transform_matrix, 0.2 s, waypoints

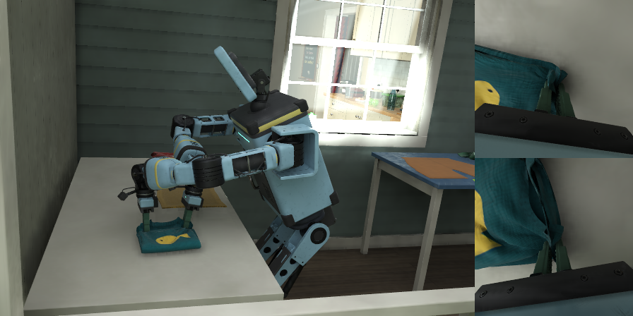R 406 132 822, 20 12 -97, 7 -99 -11, 9. L 553 146 821, -6 11 -99, 6 -99 -11, 10. Base. Camera 659 1689 1514, -26 -93 -26, -97 25 8
right matrix: 0.978 0.068 0.198 0.406 0.044 -0.991 0.122 0.132 0.204 -0.111 -0.973 0.822; gripper: 0.009
left matrix: 0.996 0.062 -0.056 0.553 0.068 -0.992 0.106 0.146 -0.049 -0.109 -0.993 0.821; gripper: 0.010
base: 0.000 0.000 0.000

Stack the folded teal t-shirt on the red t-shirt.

right matrix: 0.978 0.068 0.197 0.406 0.044 -0.991 0.123 0.134 0.204 -0.111 -0.973 0.821; gripper: 0.005
left matrix: 0.996 0.064 -0.056 0.553 0.070 -0.992 0.108 0.148 -0.049 -0.111 -0.993 0.820; gripper: 0.005
